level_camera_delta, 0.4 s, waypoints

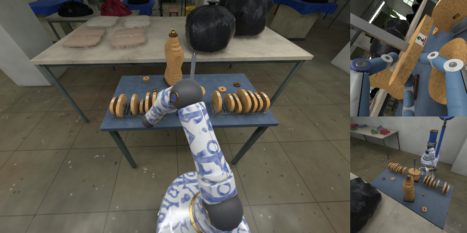R 46 497 600, 69 -5 72, 0 100 6, 38, tips 0 -28 147, 23 13 146, -24 14 146. Base. Head -7 49. Camera 644, 0 75 66, 100 0 0

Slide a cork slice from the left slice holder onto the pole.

R500568500499500500499t500500500i501500501m500500500 B500500500 E500500
